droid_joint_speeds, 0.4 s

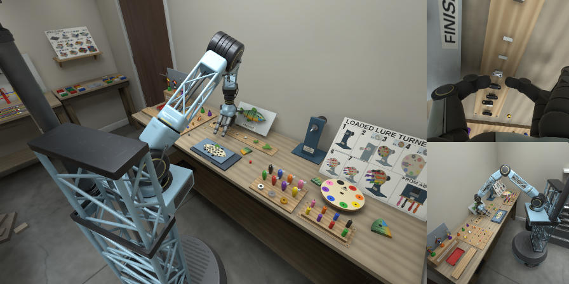R joints 26 51 33 92 -34 49 -150, 780 -53 33, -3 0 -100, -98 17 3, 26, tips 0 -26 158, 30 125 157, 0 24 161, -30 125 157. Torso joints 525. Base. Camera -332 -458 773, 73 35 -59, 40 -92 -4

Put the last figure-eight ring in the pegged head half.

[0.00, 0.00, 0.01, 0.00, -0.02, 0.03, -0.07, 0.83, 0.000, 0.000, 0.000, 0.000, 0.000, 0.000, 0.000, 0.000, 0.000, 0.000, 0.000, 0.000, 0.000, 0.000, 0.000, 0.000]
